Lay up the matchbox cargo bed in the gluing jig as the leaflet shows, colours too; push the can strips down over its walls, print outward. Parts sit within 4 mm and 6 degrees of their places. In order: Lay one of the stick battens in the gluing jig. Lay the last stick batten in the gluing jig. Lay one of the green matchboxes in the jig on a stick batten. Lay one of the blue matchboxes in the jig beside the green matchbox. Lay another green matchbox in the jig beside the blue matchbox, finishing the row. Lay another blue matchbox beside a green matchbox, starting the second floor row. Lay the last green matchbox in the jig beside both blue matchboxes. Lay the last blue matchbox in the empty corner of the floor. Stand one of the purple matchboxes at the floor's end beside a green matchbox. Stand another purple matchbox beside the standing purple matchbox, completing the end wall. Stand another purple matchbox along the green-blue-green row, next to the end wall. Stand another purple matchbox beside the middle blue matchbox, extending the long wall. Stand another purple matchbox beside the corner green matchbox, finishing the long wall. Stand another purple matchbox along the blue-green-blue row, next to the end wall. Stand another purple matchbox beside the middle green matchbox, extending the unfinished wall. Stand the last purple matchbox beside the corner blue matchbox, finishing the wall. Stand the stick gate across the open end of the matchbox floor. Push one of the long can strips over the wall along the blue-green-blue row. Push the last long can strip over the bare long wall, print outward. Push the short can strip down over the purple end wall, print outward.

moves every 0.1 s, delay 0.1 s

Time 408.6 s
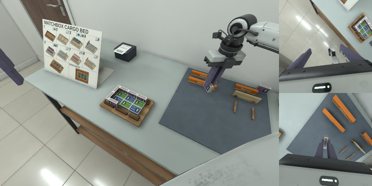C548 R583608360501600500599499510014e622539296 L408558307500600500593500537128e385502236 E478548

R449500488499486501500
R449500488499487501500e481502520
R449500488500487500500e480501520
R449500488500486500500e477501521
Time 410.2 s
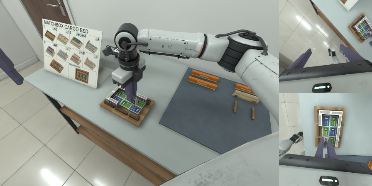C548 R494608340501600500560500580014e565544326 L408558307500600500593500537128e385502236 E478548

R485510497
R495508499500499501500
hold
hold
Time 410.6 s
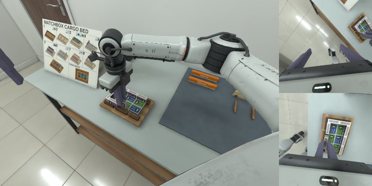C548 R483611337500600500551500586014e557546326 L408558307500600500593500537128e385502236 E478548

hold
hold
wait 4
R500504500
R501508500
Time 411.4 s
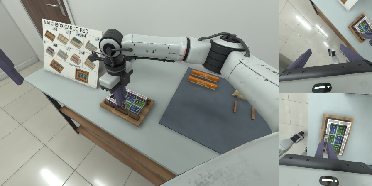C548 R483611337499600500551500586014e558546326 L408558307500600500593500537128e385502236 E478548

R501511500
R500511501
R499510501
R499508500
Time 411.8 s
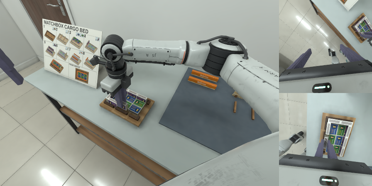C548 R483615337500600500551500586014e558548326 L408558307500600500593500537128e385502236 E478548

R500505500
R500503500
R501502502
R501501504
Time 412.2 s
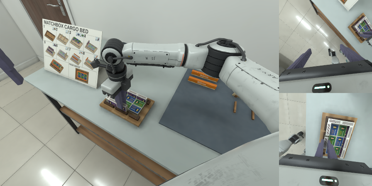C548 R483617337499600500551500586014e558549325 L408558307500600500593500537128e385502236 E478548

R501501504
hold
R500503500
R500506500
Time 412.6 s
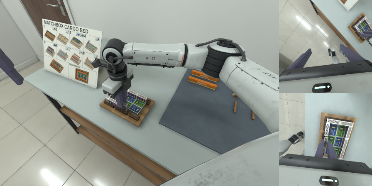C548 R483618339499600500551501586014e558549325 L408558307500600500593500537128e385502236 E478548

R500507500
R500505500
R499504499
R498503499
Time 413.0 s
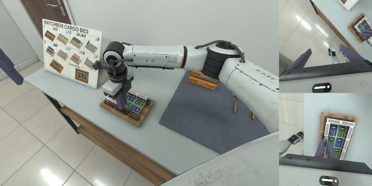C548 R483620339499600500551500586014e558550325 L408558307500600500593500537128e385502236 E478548

hold
R499500500
hold
hold
R500500500500500500505
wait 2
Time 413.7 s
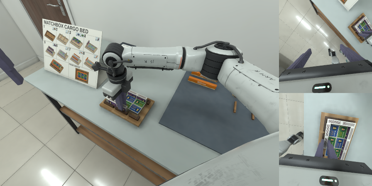C548 R483621338500600500551500586014e557551325 L408558307500600500593500537128e385502236 E478548

hold
R500498500
R500491500
R503483501
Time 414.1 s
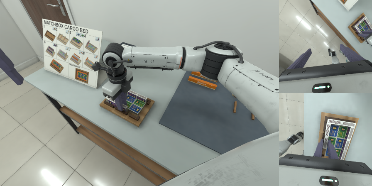C548 R483621338500600500551500586019e557551325 L408558307500600500593500537128e385502236 E478548

R517481503501500499500
R534485506e531489501
R545492508501501499500e541490499
R551498509501501499519
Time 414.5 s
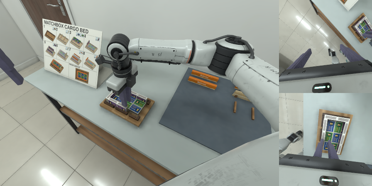C548 R491614340500600501551499586019e564547326 L408558307500600500593500537128e385502236 E478548

R553500509501500499500
R554500509501500498500
R554500509501500498500
R553500509502500498500
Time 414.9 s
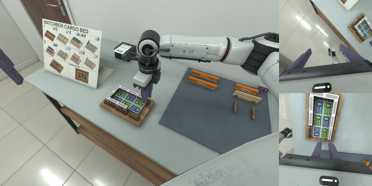C548 R514613344502600503552496585038e585544322 L408558307500600500593500537128e385502236 E478548

R553500509
R554500509501501498500
R554500509501501498500
R553500509502501499500
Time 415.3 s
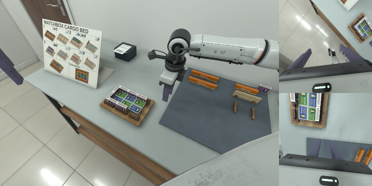C548 R538613348504600506552493585038e604543313 L408558307500600500593500537128e385502236 E478548

R553500509502500499500
R553500509502500498500
R553500510
R554500509501501499500
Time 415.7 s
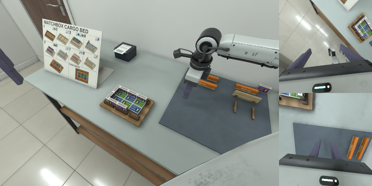C548 R561613352505599509552490585038e618540301 L408558307500600500593500537128e385502236 E478548

R554500509502501499500
R553500509502500498500
R553500509502500498500
R553500510502501498500
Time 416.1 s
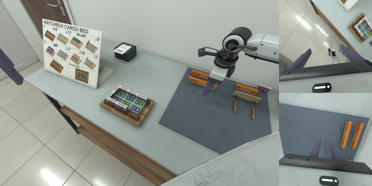C548 R585613356507599511553487584038e626538289 L408558307500600500593500537128e385502236 E478548

R554500510
R553500509502500499500
R553500509502500499500
R554500509502501498500
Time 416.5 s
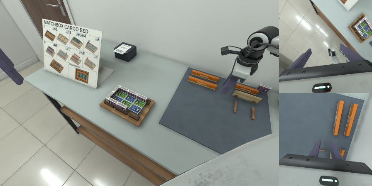C548 R609613360508599513553484583038e631535281 L408558307500600500593500537128e385502236 E478548

R553500509502501498500
R553500509502500498500
R554499509502500499500
R553499510503501499500
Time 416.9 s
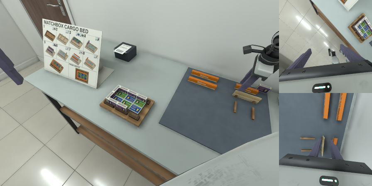C548 R630613363510598515553482583038e632535279 L408558307500600500593500537128e385502236 E478548

R553500510502501498500
R552500509502500498500
R549501509502500498500
R544503508502500498500
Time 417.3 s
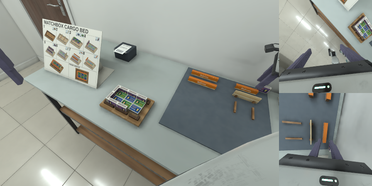C548 R654613367511598518554479582038e630536283 L408558307500600500593500537128e385502236 E478548

R529509506e489505520
R514514503
R505509502
hold
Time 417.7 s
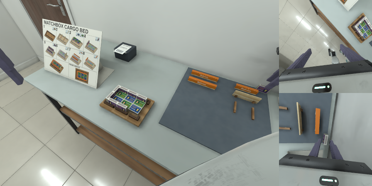C548 R670616370513597520553476581038e625539292 L408558307500600500593500537128e385502236 E478548

hold
hold
hold
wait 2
R499504500500501500500
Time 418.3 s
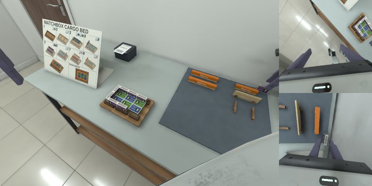C548 R671617370513597520553476581038e624540292 L408558307500600500593500537128e385502236 E478548

R499509501
R499512501
R500512500
R499510500
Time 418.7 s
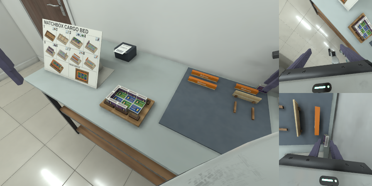C548 R670621370513597520554476581038e624541293 L408558307500600500593500537128e385502236 E478548

R499509500
R500506500
R500502500
hold
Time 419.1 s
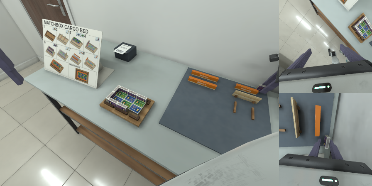C548 R670625370513597520554476581038e623542294 L408558307500600500593500537128e385502236 E478548

R500499500500500500474
hold
hold
hold
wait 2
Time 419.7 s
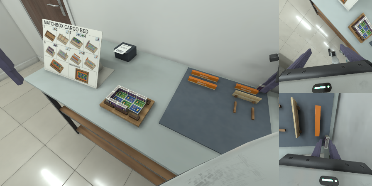C548 R670624370513597520554476581018e623542294 L408558307500600500593500537128e385502236 E478548

hold
hold
R500491500
R499480500
R498469500
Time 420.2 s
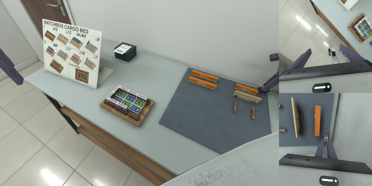C548 R670623370513597520554476581014e623542293 L408558307500600500593500537128e385502236 E478548

R493464499
R478472495500500501500
R462483491499500501500
R453492488498500501500
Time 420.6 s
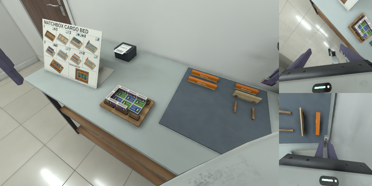C548 R665609369513597520554476581014e628537287 L408558307500600500593500537128e385502236 E478548

R448498488498500502500
R447501488498499502500
R446502487497499502500
R446502488
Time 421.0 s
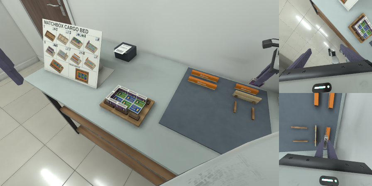C548 R644607364512598518554478581014e632534277 L408558307500600500593500537128e385502236 E478548

R447501488498500502500
R447501488497499502500
R446501487497499502500
R446501488498499502500
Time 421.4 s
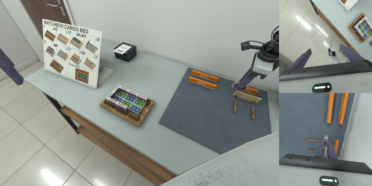C548 R620607359510598515554482582014e633534277 L408558307500600500593500537128e385502236 E478548

R448500488498500502500
R448501488497500502500
R447501488497499502500
R447500488498499502500
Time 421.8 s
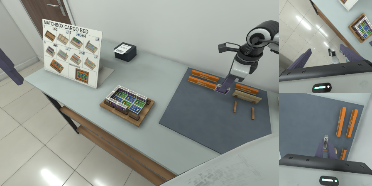C548 R599607354509599513554484583014e630535282 L408558307500600500593500537128e385502236 E478548

R448500488498499502500e487503523 Le500500500
R448500488e484502526
R447500488498500501500
R447501487497500502500
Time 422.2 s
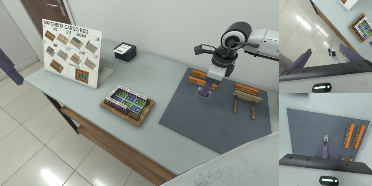C548 R573607349506599510553488584014e625537292 L408558307500600500593500537128e385502236 E478548

R448500488497499502500
R448500488
R448500488498500501500
R447500489498500502500
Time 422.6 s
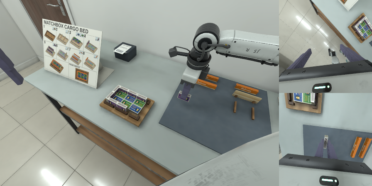C548 R550607343505600507552492585014e614539305 L408558307500600500593500537128e385502236 E478548

R448500489498499502500e463502526
R448501488498499502500e461500524
R447500488
R447500488499499502500
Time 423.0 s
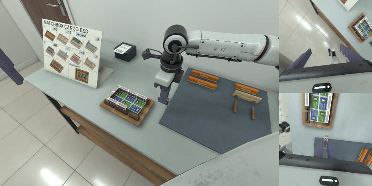C548 R529607338503600504552495585014e597541317 L408558307500600500593500537128e385502236 E478548

R448500488498499502500
R451500488498500502500
R456501490
R470506493499499501500
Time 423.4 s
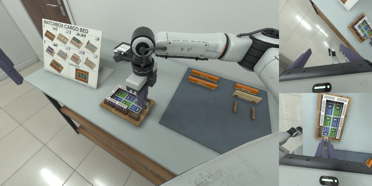C548 R503607333501600501552499586014e577542324 L408558307500600500593500537128e385502236 E478548

R485510496
R495507499500500501500
R498502500
hold
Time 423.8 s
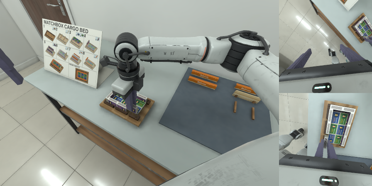C548 R494610330500600500551500586014e569544326 L408558307500600500593500537128e385502236 E478548

hold
hold
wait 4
R500504501
R500509501
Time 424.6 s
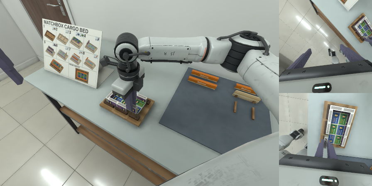C548 R494610331500600500551500586014e569544326 L408558307500600500593500537128e385502236 E478548

R500511501
R500511500
R500510500
R499508501
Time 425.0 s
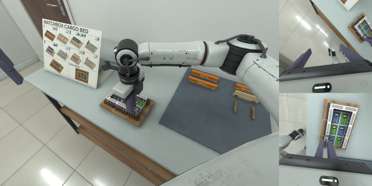C548 R494615331500600500551500586014e569546325 L408558307500600500593500537128e385502236 E478548

R499506500
R500504500
R501502502
R502501504
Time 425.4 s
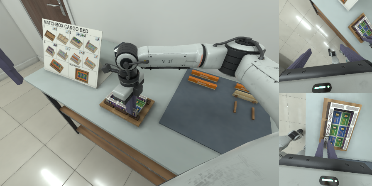C548 R494617331500600500551500586014e569548325 L408558307500600500593500537128e385502236 E478548

R501501503
R500501502
R500503501
R500505500
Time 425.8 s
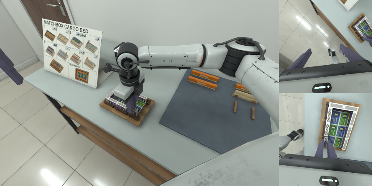C548 R494618332500600500551500586014e569548325 L408558307500600500593500537128e385502236 E478548

R500506500
R500505500
R499504500
R498503500
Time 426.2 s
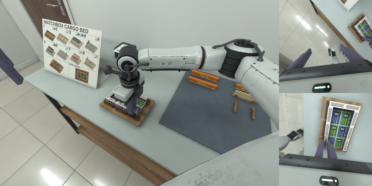C548 R494620332500600500551500586014e569549325 L408558307500600500593500537128e385502236 E478548

hold
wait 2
R499501499500500500505
hold
R500501500
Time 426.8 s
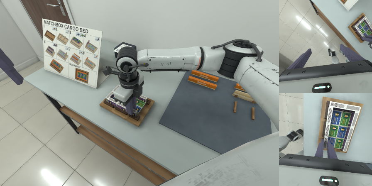C548 R494621332500600500551500586014e568549325 L408558307500600500593500537128e385502236 E478548

hold
R500495500
R500486500
R509481502
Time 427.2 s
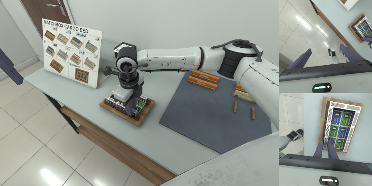C548 R494621332500600500551500586019e568549325 L408558307500600500593500537128e385502236 E478548

R524482505
R538488506
R547495508
R551499509500500500497
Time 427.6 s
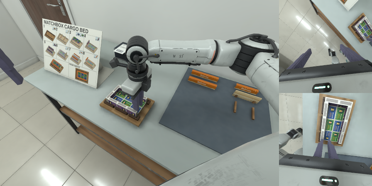C548 R503613334500600500551500586019e578545324 L408558307500600500593500537128e385502236 E478548

R551500508
R551501508
R552501509e539492478
R552500509e538492475
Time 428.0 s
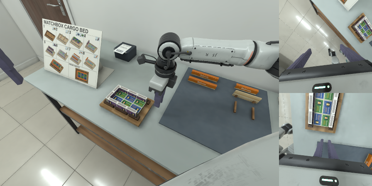C548 R526613337499600501551500586017e599544316 L408558307500600500593500537128e385502236 E478548

R552500509e536492473
R552500509
R551500509
R551500509
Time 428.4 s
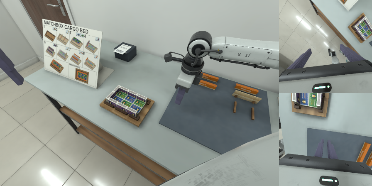C548 R549613341499600501551500586016e615541304 L408558307500600500593500537128e385502236 E478548

R551500509
R552500509
R552500509
R551500509
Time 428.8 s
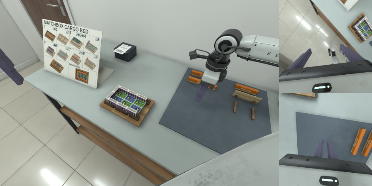C548 R572613345500600500551500586016e625538292 L408558307500600500593500537128e385502236 E478548

R551500509
R552500509
R552500509
R552500509
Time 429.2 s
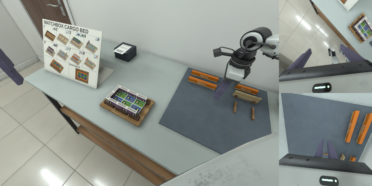C548 R595613349499600500551500586016e630536283 L408558307500600500593500537128e385502236 E478548

R551500509
R551500509
R552500509500499499500
R550502509
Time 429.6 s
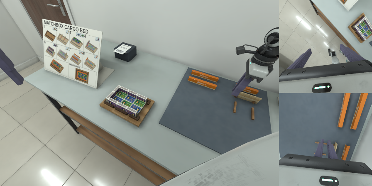C548 R619613353499600500551500586016e631535280 L408558307500600500593500537128e385502236 E478548

R545505508
R534509506
R518513504
R506512502
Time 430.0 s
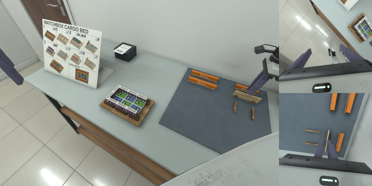C548 R638615356499600500551501586016e630536282 L408558307500600500593500537128e385502236 E478548

R502506500
hold
R500500500
hold
